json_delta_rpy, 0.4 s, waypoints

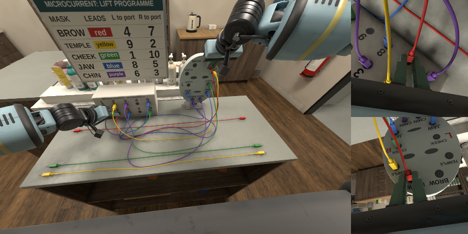R 635 -199 274, 65 0 -76, 0 100 0, 11. L 607 252 50, 64 -37 -67, -1 87 -49, 11. Base. Camera 163 -7 486, 68 -7 -73, -10 -100 0

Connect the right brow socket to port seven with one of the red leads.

{"right": {"position": {"x": 20.9, "y": -0.4, "z": 0.2}, "rotation": {"roll": -0.1, "pitch": -0.1, "yaw": -0.1}, "grip": 0.00}, "left": {"position": {"x": 17.9, "y": 0.1, "z": 0.8}, "grip": 0.00}, "base": {"forward": -0.4, "left": 0.0, "turn_left": 0.0}}
